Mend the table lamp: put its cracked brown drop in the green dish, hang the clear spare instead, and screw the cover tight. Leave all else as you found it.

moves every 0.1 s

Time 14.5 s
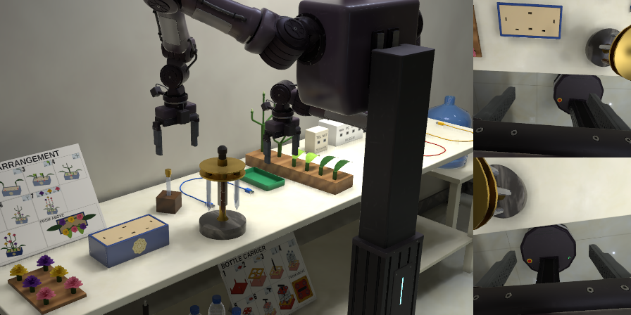C520 R537679738500600500576500565110e620642706 L459653684500600500576500565110e462535627

R501499500 L502499500
hold
Re497505501 Le501503500
Re497508501 Le502505498
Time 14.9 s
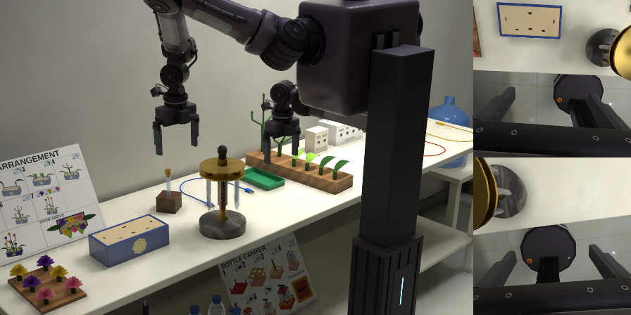C520 R537679738500600500576500565110e620643706 L459653684500600500576500565110e462536627

R502500500
hold
hold
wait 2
R500498500501499501500
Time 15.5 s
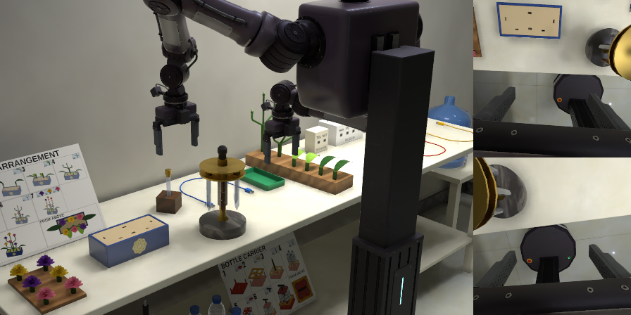C520 R537679738500600500576500565110e619644706 L459653684500600500576500565110e463536626

R496497502502498502500
R492495504504497503500
R487492506506495504500
R482489509508493505500
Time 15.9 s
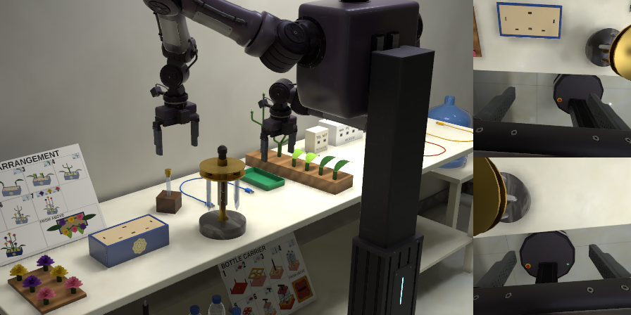C520 R533677739496600506573499568110e619644709 L459653684500600500576500565110e463536626

R478486509510492506500
R474484510511490507500
R471482510513488508500
R469479508514486509500
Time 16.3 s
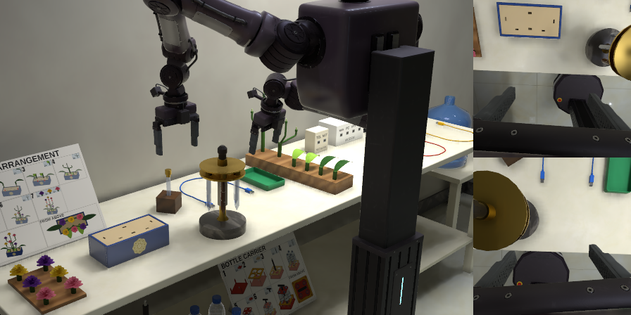C520 R521671744484596521562493578110e616643720 L459653684500600500576500565110e463536626

R468478506515485510500
R467477505516483510500
R468478503516482509500
R469479501516481508500
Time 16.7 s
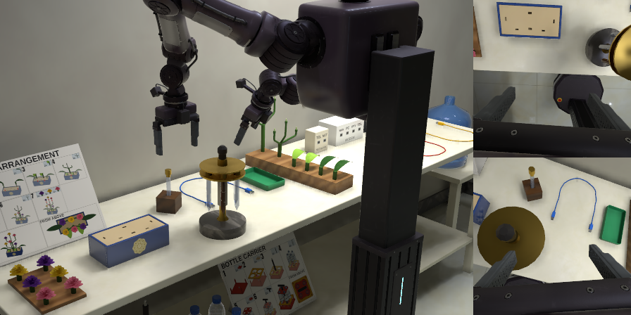C520 R506661746464586536543480588110e613639735 L459653684500600500576500565110e463536626

R472481499516480507500
R476484498516479507500
R480488498515479506500e495476538
R485490499513479505500e495472537
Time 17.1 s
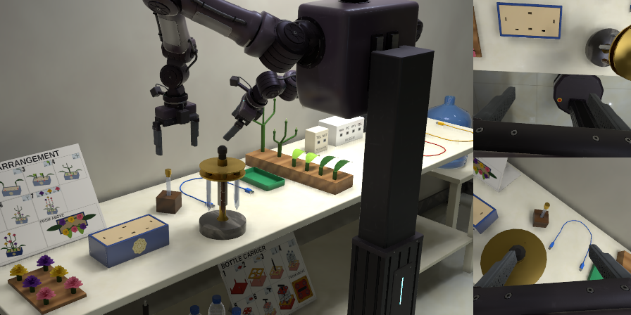C520 R494654745444572541517461591110e609629753 L459653684500600500576500565110e463537626

R489492500510481503500e497469535
R494494502507482502500e498465532
R499497504504484501500e501462531
R504498507501486500500e503460528
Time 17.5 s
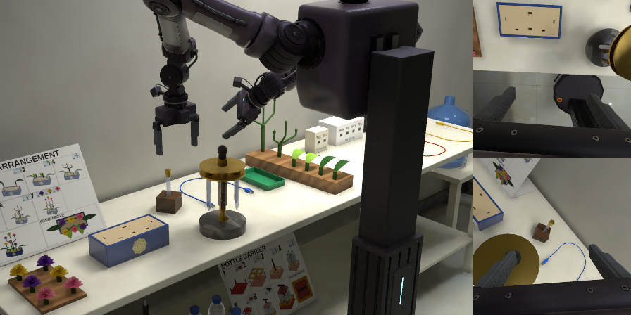C520 R491652746432565534497451587110e609613768 L459653684500600500576500565110e463537625

R511499510497489497500e504458525
R518500514495492494500e505457522
R524501518494495492500e507457518
R531501522493499490500e510457515
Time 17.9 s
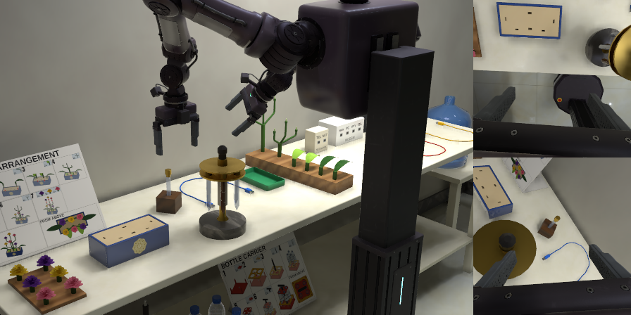C520 R496652751432570521481455587110e612594778 L459653684500600500576500565110e463537625

R537500526492503488500e511458511
R542498528491506486500e512460508
R546496529491509485500e513463505 L501499499
R549494529491512485500e514465502
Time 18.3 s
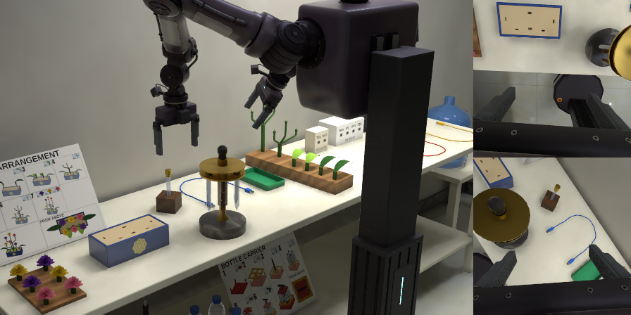C520 R515652765450585515480472594110e618577781 L459653684500600500576500565110e463537625

R550491527491514486500e515467501
R550489524492516487500e516470498
R549487520492518487500e515474497
R548485517492518488500e515478496
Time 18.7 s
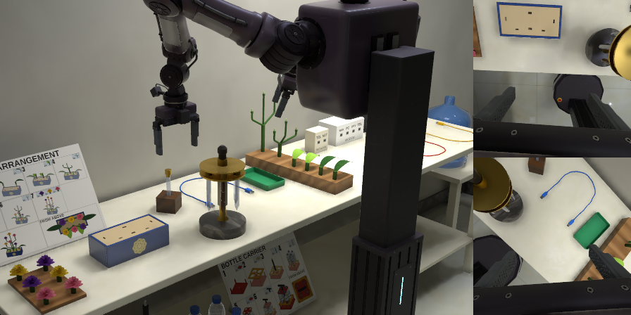C520 R536648776471595512500487599110e627564781 L459653684500600500576500565110e463537625

R545484513493518489500e513480495
R541485509493518490500e512482495
R537485506494517491500e511486495
R533485504495516493500e510488495
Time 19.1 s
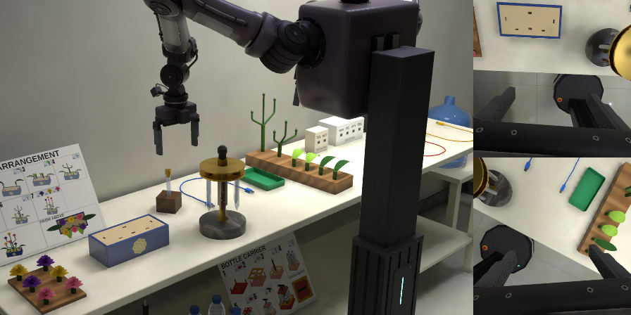C520 R554641781488599508526496597110e634556778 L459653684500600500576500565110e463537625

R529487502495514494500e508490495
R524489500495512494500e506492497
R520491499496511495500e504493497
R515492499497509497500e503493497
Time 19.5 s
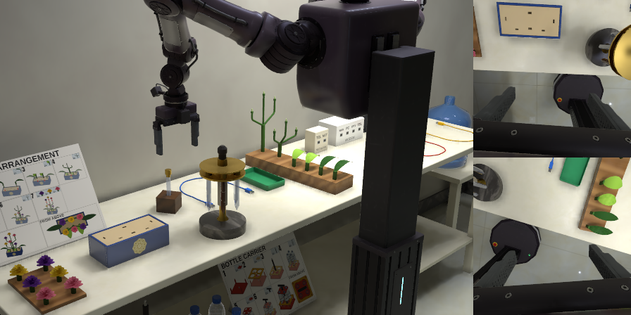C520 R565636782498600502544499590110e639552776 L459653684500600500576500565110e463537625

R511494498498506498500
R507496498499503498500
hold
R501499499
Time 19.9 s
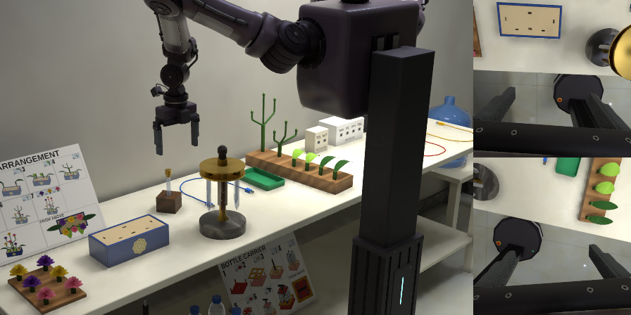C520 R568634781500600500549500587110e640551775 L459653684500600500576500565110e463537625

R501500499500500500500
hold
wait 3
R502499498
hold
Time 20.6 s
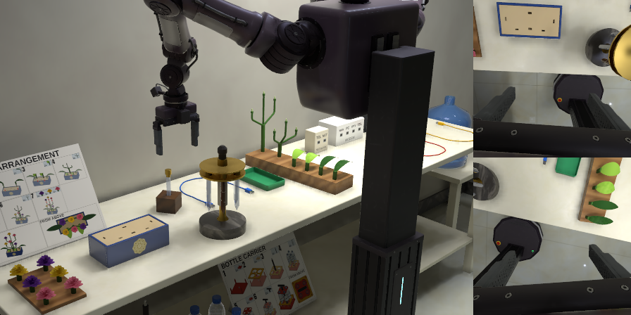C520 R568635781500600500549500587110e640552775 L459653684500600500576500565110e463537625

hold
hold
hold
L501499499500501500500
L500497498501502500500
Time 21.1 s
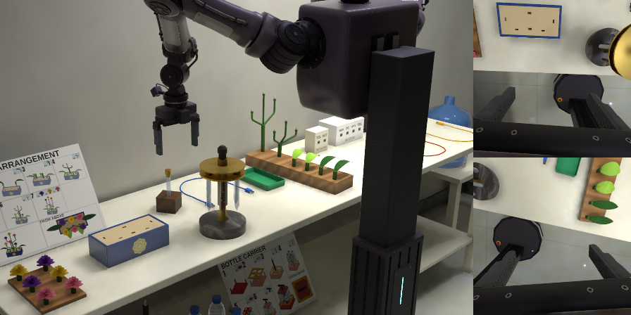C520 R569635781500600500549500587110e640552775 L459653684500600500577500564110e463537625

L500496498501504500500
L499495498501505499500
L499494497501507499500
L499492497502508499500e504494498
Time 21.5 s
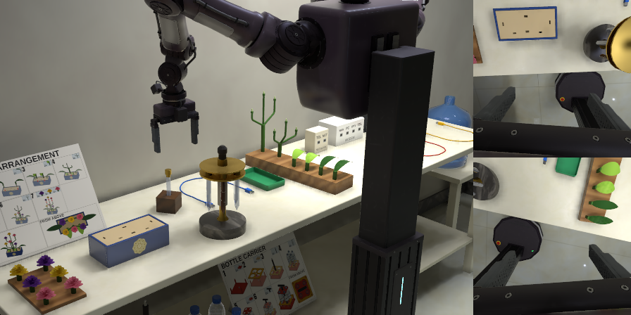C520 R569635781500600500549500587110e640552775 L458651684501600502581498558110e464536623

L499491497502510498500
R501499499 L499490496503511498500
L500490496503512498500
L500489497504514498500e505494492
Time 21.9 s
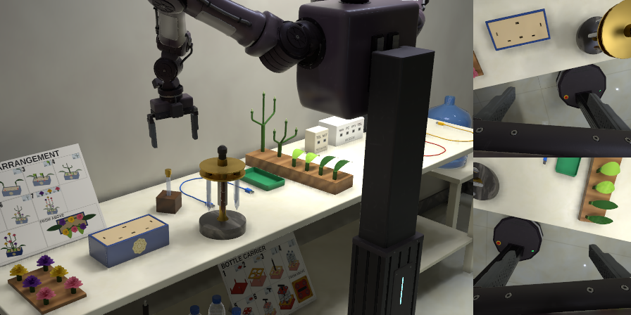C520 R569634781500600500549500587110e640552775 L458647683505600506591493541110e466534618

L500487497505516498500e506493491
L500486497505517498500e506496488
L500486497506517499500e506498486
L500486496507518499500e507498484
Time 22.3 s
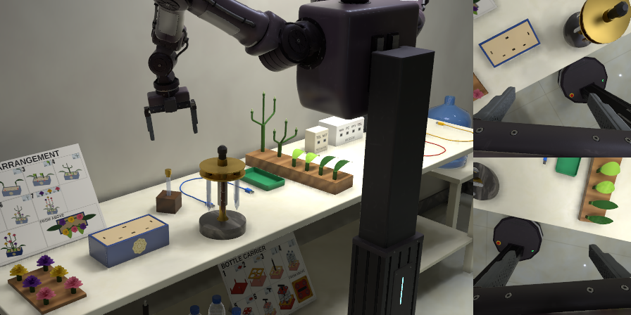C520 R568634781500600500549500587110e640552775 L457641682510599513598488515110e469532611

L500485496508520499500
L500485496509521500500
L499486497510521502500
L499487497510522503500e505508480
